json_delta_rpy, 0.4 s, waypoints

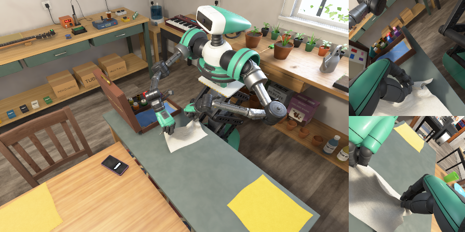R 552 143 880, 0 -1 -100, 1 100 -1, 0, tips 15 41 126, 23 52 126, 5 51 126, -10 42 56, -22 42 51. L 388 152 880, -1 -1 -100, 1 100 -1, 0, tips 14 -41 123, 23 -52 126, 6 -51 125, -10 -43 56, -22 -42 51. Base. Camera 996 783 1717, -44 -59 -68, -78 63 -4

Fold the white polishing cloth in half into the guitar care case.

{"right": {"position": {"x": 2.8, "y": -8.0, "z": 33.2}, "thumb": {"thumb_x": 2.8, "thumb_y": 30.0, "thumb_z": -12.9}, "index": {"index_x": -3.3, "index_y": -15.1, "index_z": -6.3}, "middle": {"middle_x": -1.0, "middle_y": -15.1, "middle_z": -8.4}, "ring": {"ring_x": 0.0, "ring_y": -0.4, "ring_z": 0.2}, "little": {"little_x": 0.8, "little_y": -0.8, "little_z": 0.6}}, "left": {"position": {"x": 3.0, "y": -11.2, "z": 32.4}, "rotation": {"roll": 0.0, "pitch": 0.1, "yaw": 0.0}, "thumb": {"thumb_x": 4.5, "thumb_y": -21.6, "thumb_z": -9.5}, "index": {"index_x": -3.2, "index_y": 14.2, "index_z": -6.0}, "middle": {"middle_x": -0.6, "middle_y": 10.8, "middle_z": -5.9}, "ring": {"ring_x": -0.1, "ring_y": -0.2, "ring_z": -0.3}, "little": {"little_x": 0.5, "little_y": 0.1, "little_z": 0.3}}, "base": {"forward": 0.0, "left": 0.1, "turn_left": 0.0}}
